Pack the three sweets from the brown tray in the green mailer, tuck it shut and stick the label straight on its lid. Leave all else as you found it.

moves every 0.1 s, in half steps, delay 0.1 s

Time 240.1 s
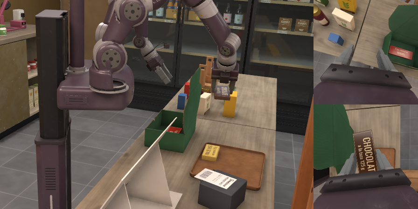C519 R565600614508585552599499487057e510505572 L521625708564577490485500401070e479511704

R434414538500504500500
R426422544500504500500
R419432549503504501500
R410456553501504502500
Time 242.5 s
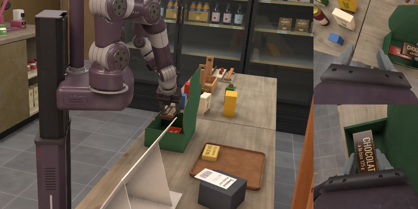C519 R522644646515585550596500473057e491534591 L521625708564577490485500401070e479511704

R513572494
R511568495500500500500
R506558495e521548517
R500544496e516536515 Le501500502
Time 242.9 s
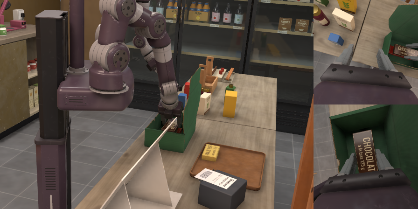C519 R525658645514585550596500473057e496546595 L521625708564577490485500401070e479511704

R498530496e510524511
Re504512505
R499502498502500499517
hold
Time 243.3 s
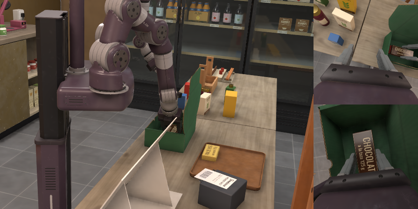C519 R525662645515585551596500473073e498549596 L521625708564577490485500401070e479511704

R498500496500500500500
hold
hold
hold
R493470494
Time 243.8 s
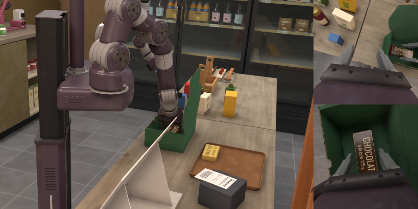C519 R525662645515585551596500473074e498549596 L521625708564577490485500401070e479511704

R488438488500500500503e491440491 Le501500502
R483414479
R478404473
R471406458
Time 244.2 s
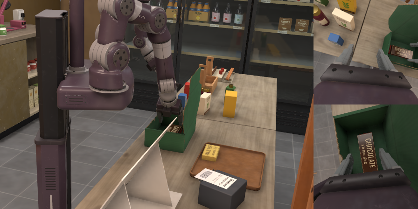C519 R521644641515585551596499472077e494534592 L521625708564577490485500401070e479511704

R467412445e468412455 Le499500498
R467418434501500502500
R470420432
R476422430
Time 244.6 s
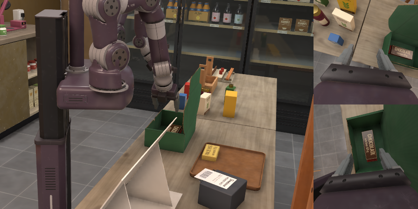C519 R516629629515584552596500472077e486516581 L521625708564577490485500401070e479511704

R486420427
R500422425500500500500
R512426423
R529432425501500502500
